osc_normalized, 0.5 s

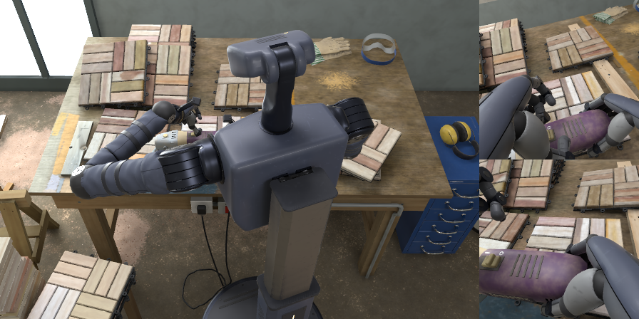R 467 20 146, 23 64 -73, 89 -45 -12, 41, tips 13 10 127, 20 72 126, 3 60 127, -12 58 122, -27 61 109. L 479 66 241, -14 -45 -88, -95 31 0, 30, tips 16 -16 107, 16 -79 109, 6 -43 75, -10 -40 66, -22 -39 60. Base. Camera -650 366 1380, 62 -24 -75, -36 -93 1

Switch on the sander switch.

[0.001, 0.004, -0.005, 0.018, 0.002, -0.002, 0.46, 0.000, 0.000, 0.000, 0.000, 0.000, 0.000, 0.000, 0.000, 0.000, 0.000, 0.000, 0.000, 0.000, 0.000, 0.000, 0.001, -0.004, 0.000, 0.000, 0.000, 0.000, 0.59, 0.004, -0.025, 0.004, 0.003, 0.048, -0.002, 0.000, 0.000, 0.000, 0.000, 0.000, 0.000, 0.000, 0.000, 0.000, 0.000, 0.000, 0.000]
